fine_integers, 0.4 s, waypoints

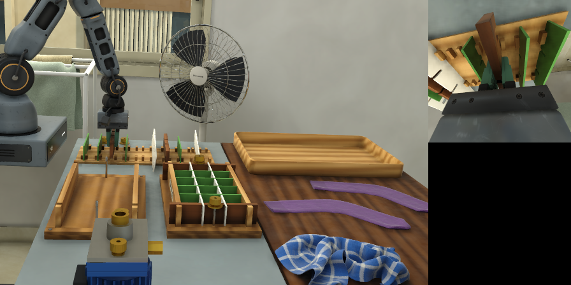R 339 127 60, 0 0 -100, -100 -6 0, 12. Base. Camera 534 -1605 563, 8 96 -27, 100 -6 7
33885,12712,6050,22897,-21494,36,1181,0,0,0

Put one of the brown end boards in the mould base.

34084,10457,13556,23509,-20794,7,0,6,0,-1
